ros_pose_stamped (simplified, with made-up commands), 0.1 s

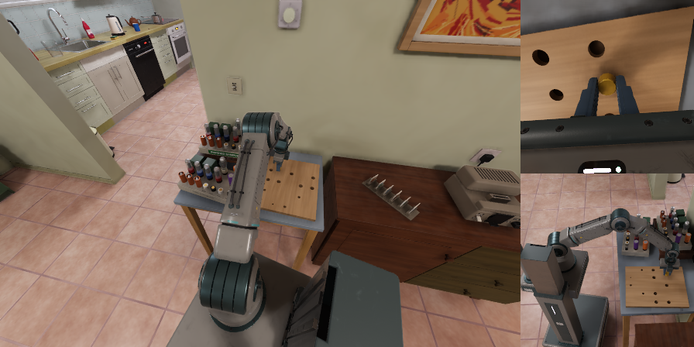R 151 -632 42, 0 0 -100, 9 -100 0, 22. Base. Head -67 47. Camera -45 76 772, 27 -63 -73, -92 -40 0
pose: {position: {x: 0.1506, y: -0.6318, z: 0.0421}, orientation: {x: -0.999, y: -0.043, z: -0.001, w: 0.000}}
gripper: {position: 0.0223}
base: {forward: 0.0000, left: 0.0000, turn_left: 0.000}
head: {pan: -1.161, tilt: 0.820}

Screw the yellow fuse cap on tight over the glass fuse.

pose: {position: {x: 0.1596, y: -0.6158, z: 0.0703}, orientation: {x: -0.996, y: -0.085, z: -0.001, w: 0.000}}
gripper: {position: 0.0000}
head: {pan: -1.160, tilt: 0.820}
